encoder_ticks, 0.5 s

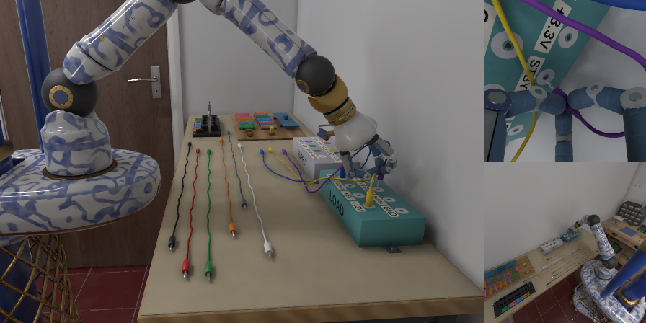R joints 2 42 -18 91 63 22 -66, 711 -133 945, 61 0 -79, 79 0 61, 7, tips 0 -9 129, 12 5 133, -12 5 133. Torso joints 537. Base. Camera 361 -862 1215, 8 95 -31, 100 -8 0
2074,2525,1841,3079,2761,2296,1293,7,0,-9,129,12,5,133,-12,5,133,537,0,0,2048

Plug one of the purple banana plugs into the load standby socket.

2080,2537,1851,3072,2769,2288,1285,0,0,-8,129,3,2,127,-3,2,127,537,0,0,2048
